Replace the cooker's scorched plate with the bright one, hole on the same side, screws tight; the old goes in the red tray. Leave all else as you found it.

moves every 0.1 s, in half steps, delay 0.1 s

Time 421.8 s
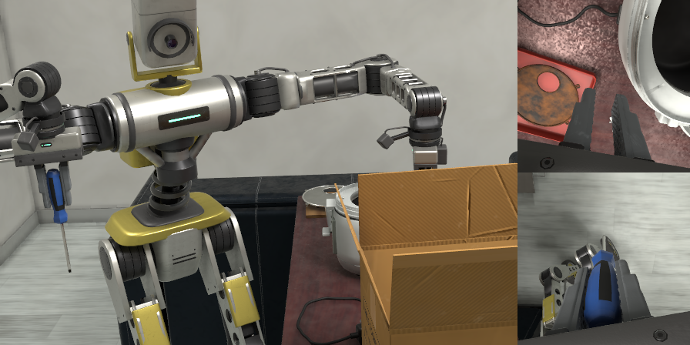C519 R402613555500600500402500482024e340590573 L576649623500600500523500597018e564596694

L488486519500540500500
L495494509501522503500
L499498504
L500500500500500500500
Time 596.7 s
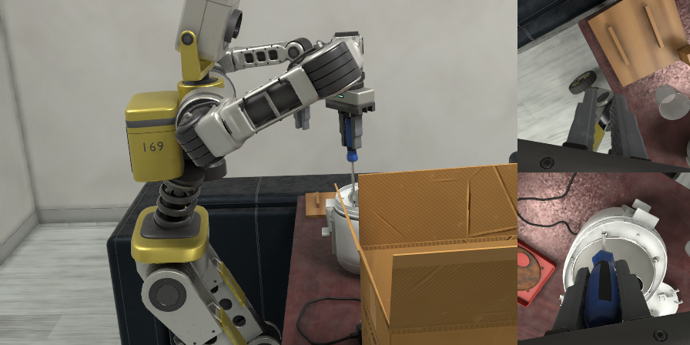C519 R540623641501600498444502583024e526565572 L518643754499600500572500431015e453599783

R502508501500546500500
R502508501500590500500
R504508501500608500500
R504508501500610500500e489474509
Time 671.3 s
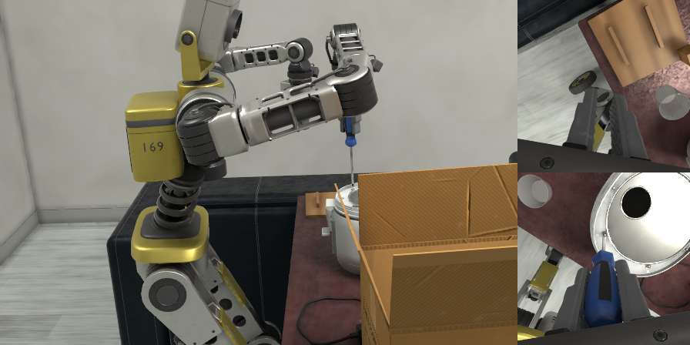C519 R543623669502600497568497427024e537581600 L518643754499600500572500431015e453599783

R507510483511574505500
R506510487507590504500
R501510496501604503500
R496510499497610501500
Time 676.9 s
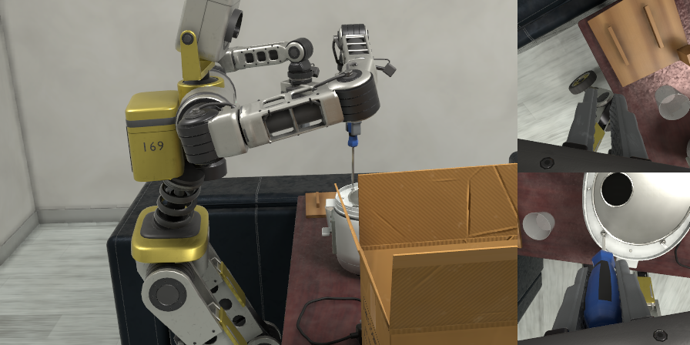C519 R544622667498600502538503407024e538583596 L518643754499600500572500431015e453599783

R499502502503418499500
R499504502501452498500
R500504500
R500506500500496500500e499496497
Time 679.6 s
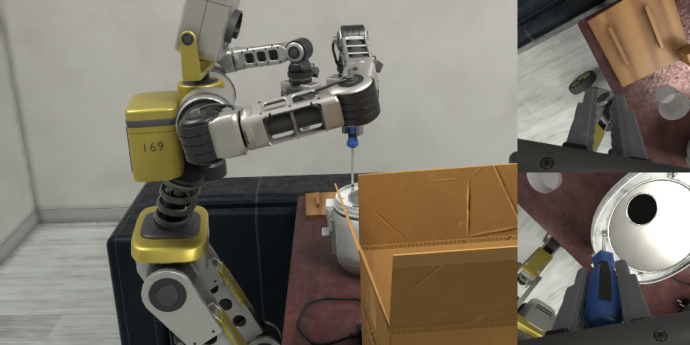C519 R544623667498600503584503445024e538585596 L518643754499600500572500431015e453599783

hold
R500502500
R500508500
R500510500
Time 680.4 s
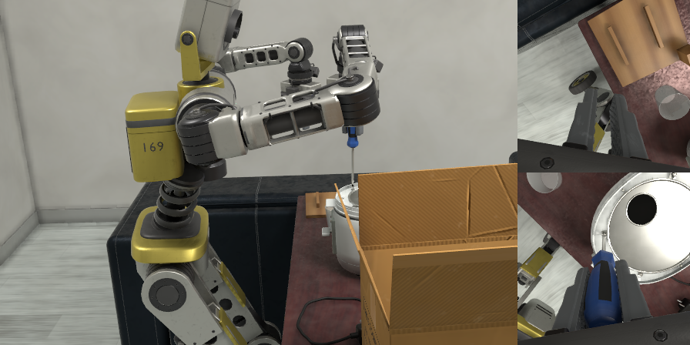C519 R544623667498600503583503444024e538585596 L518643754499600500572500431015e453599783

R496510507493524496500e498486514
R492510512490514493500e495472524
R493510510492526493500e492468519
R499510502499546497500
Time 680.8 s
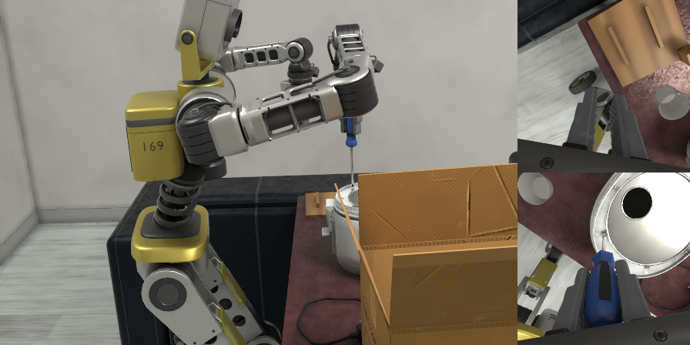C519 R543623669502600497569497428024e537579600 L518643754499600500572500431015e453599783

R505510491508562502500
R509510486513574506500
R505510489507590504500
R501510496499602502500
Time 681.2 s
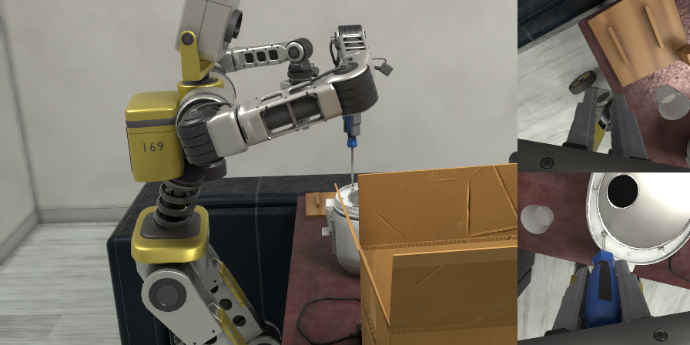C519 R544623667499600503531503405024e537579596 L518643754499600500572500431015e453599783

R496510499498608499500
R496510499498610499500e492476498
R496510499499610502500
R496510501499610502500
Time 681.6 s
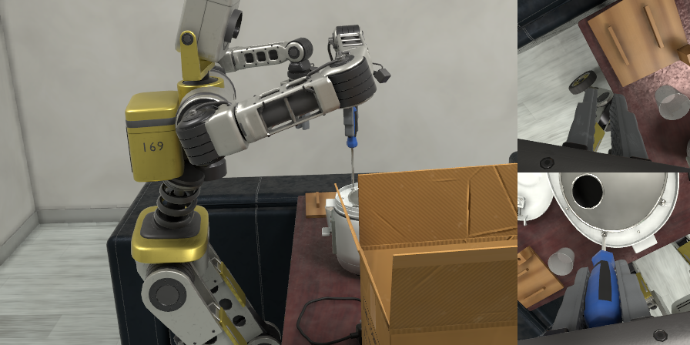C519 R543623667501600503454503411024e535575594 L518643754499600500572500431015e453599783

R496510501497610501500
R495510503499610502500
R495510503499610502500
R495510503499610502500
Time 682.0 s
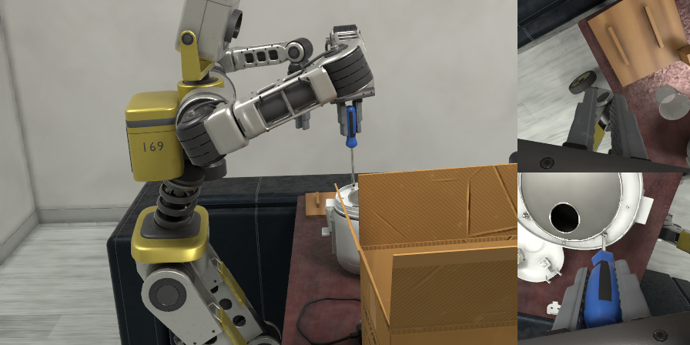C519 R543623667503600501404503473024e534571595 L518643754499600500572500431015e453599783

R497510503499610502500
R497510503501610503500
R499510504501610503500
R499510504501608503500
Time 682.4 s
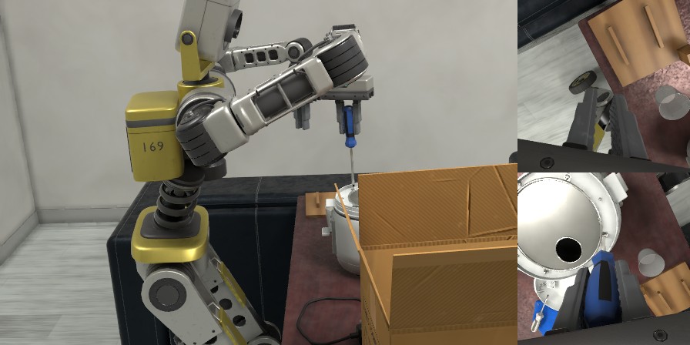C519 R542623668503600498414503551024e532566597 L518643754499600500572500431015e453599783

R501510504499610502500
R501510504500610500500
R501510503500610500500
R503510503500610500500
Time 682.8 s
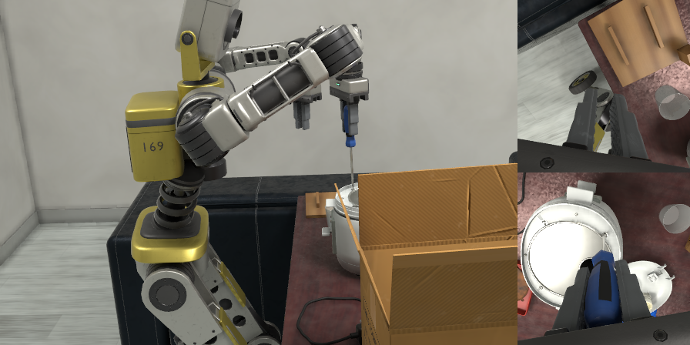C519 R542623669501600497477503597024e529562599 L518643754499600500572500431015e453599783

R504512501500610500500
R504512501500610500500e483474507
R504512499501610498500
R504512499501608498500
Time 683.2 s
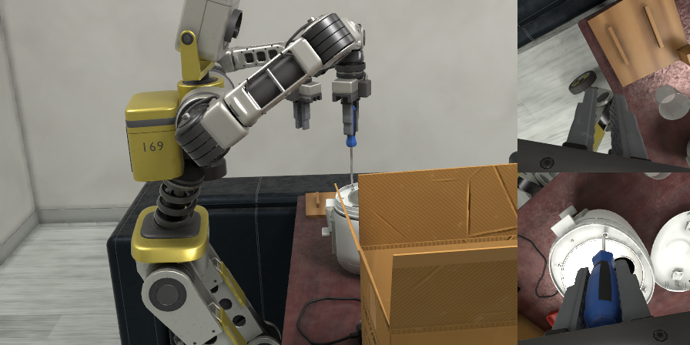C519 R543623669498600498562503578024e525555602 L518643754499600500572500431015e453599783

R503512499498596499500
R503512499498578499500e479476514
R503512497498546499500e484482512
R501512498498518499500
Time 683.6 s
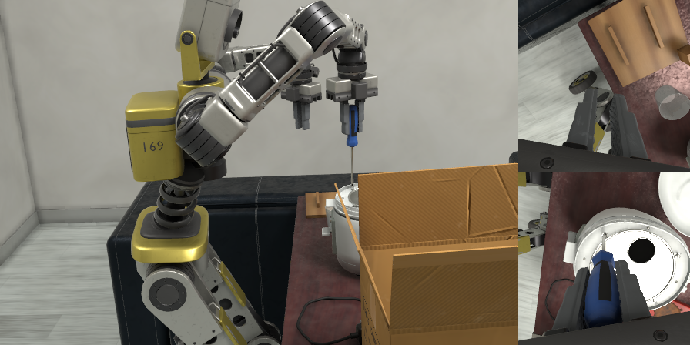C519 R544623669498600500594502534024e521551603 L518643754499600500572500431015e453599783

hold
hold
R501504496500490500500
R501496496500474500500
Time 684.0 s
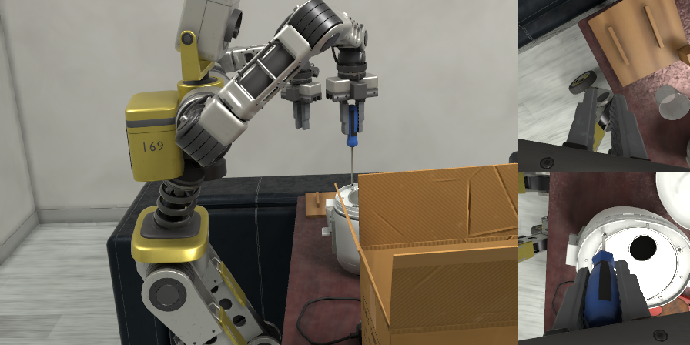C519 R544623669498600499594502533024e521550604 L518643754499600500572500431015e453599783

R501496498499448502500
R498496499502422501500
R498500499502404501500
R499500497504394501500
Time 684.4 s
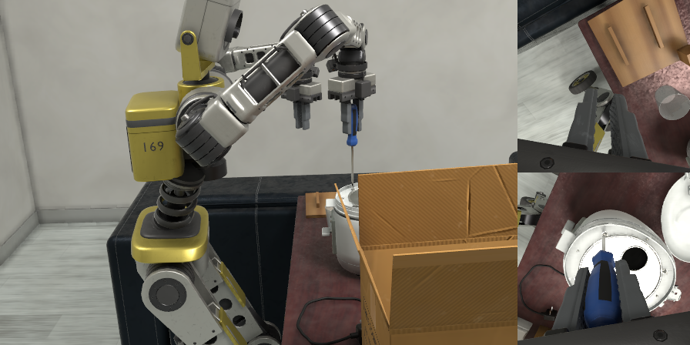C519 R543622668498600499570502571024e523553602 L518643754499600500572500431015e453599783

R501500498504388501500
R499500497504386501500
R499500497504386501500
R501500498504388499500
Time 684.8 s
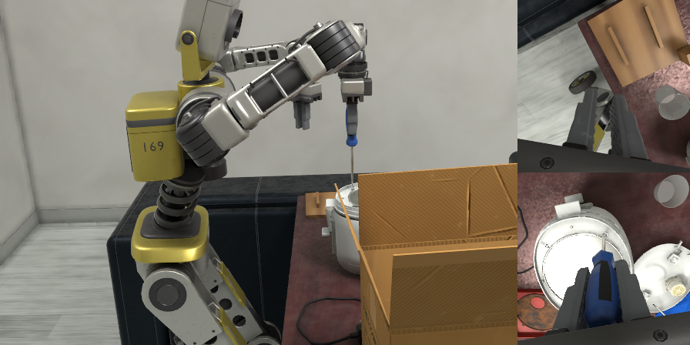C519 R543622668497600500495500600024e528560599 L518643754499600500572500431015e453599783

R503500497504388499500e513522492
R501500496504386499500
R501500498504386499500
R501500498503386499500
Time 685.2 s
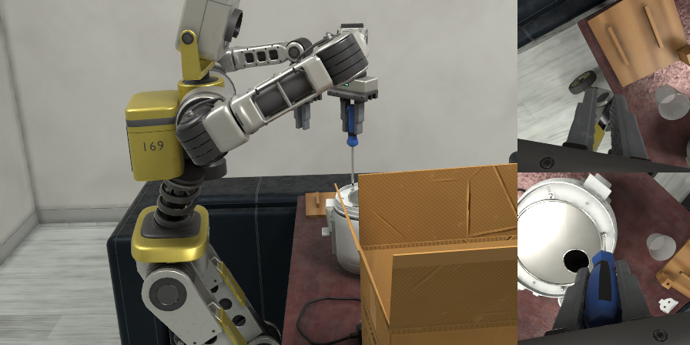C519 R544622667498600501422498563024e531565596 L518643754499600500572500431015e453599783

R501500498503388499500
R501500498504388499500
R503500499504386499500
R502500501503386499500e506518500
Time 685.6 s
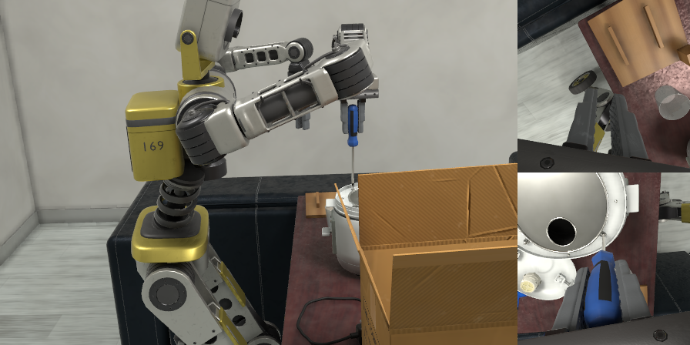C519 R544622667498600502401498484024e534571595 L518643754499600500572500431015e453599783

R500500500503386499500
R500500500503386499500
R500500500504386499500
R500500500504388499500
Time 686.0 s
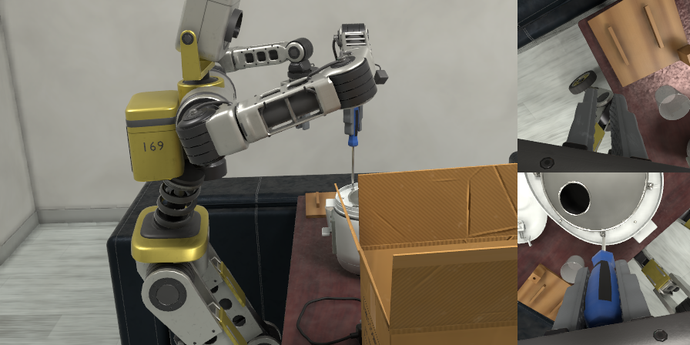C519 R544622667497600502456501410024e536577595 L518643754499600500572500431015e453599783

R500500500503388497500
R499500502503386497500
R499502502503386497500e503512503
R499500502503388497500
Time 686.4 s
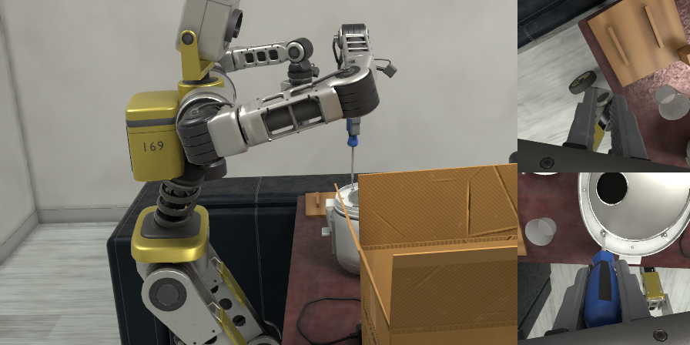C519 R544622667498600503538503407024e537581595 L518643754499600500572500431015e453599783

R498500499503400497500
R497502501501418498500
R500504500501452498500
R502506501
